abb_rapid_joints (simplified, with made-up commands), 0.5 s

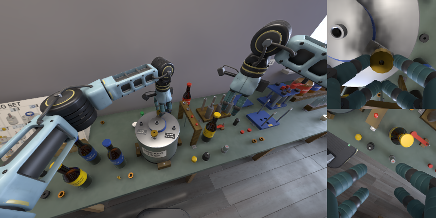R joints 107 58 -86 105 -76 105 -91, 447 -254 1071, 0 0 -100, 76 -65 0, 35, tips 18 -26 131, 19 26 131, -19 26 131, -19 -26 131. L joints 88 7 -84 63 -94 95 81, 539 3 952, -1 0 -100, 91 41 0, 23, tips 19 20 131, 19 -19 130, -19 -7 126, -19 7 127. Torso joints 667. Base. Head 0 45. Camera 136 -1 1369, 70 0 -71, 0 -100 0
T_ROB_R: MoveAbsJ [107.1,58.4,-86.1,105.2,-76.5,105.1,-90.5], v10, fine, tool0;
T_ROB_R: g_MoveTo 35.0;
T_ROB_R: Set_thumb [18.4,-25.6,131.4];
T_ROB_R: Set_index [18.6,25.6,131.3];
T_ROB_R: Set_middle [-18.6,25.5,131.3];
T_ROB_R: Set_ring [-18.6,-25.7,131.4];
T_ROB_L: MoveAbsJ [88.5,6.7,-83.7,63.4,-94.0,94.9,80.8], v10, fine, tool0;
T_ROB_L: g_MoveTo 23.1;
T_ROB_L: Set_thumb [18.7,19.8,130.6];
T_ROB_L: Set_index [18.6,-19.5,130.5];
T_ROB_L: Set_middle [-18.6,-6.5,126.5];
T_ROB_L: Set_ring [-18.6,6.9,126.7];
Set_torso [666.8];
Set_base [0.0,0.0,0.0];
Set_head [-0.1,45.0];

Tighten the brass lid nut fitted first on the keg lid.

T_ROB_R: MoveAbsJ [107.1,58.4,-86.1,105.1,-76.5,105.1,-90.6], v10, fine, tool0;
T_ROB_R: g_MoveTo 34.6;
T_ROB_R: Set_thumb [18.4,-25.5,131.5];
T_ROB_R: Set_index [18.6,25.0,130.7];
T_ROB_R: Set_middle [-18.6,26.0,131.2];
T_ROB_R: Set_ring [-18.6,-26.0,131.2];
T_ROB_L: MoveAbsJ [88.0,8.4,-82.6,62.8,-95.2,95.4,149.2], v40, fine, tool0;
T_ROB_L: g_MoveTo 8.4;
T_ROB_L: Set_thumb [18.6,9.5,127.4];
T_ROB_L: Set_index [18.6,-2.7,124.4];
T_ROB_L: Set_middle [-18.6,-3.4,125.3];
T_ROB_L: Set_ring [-18.6,4.3,125.7];
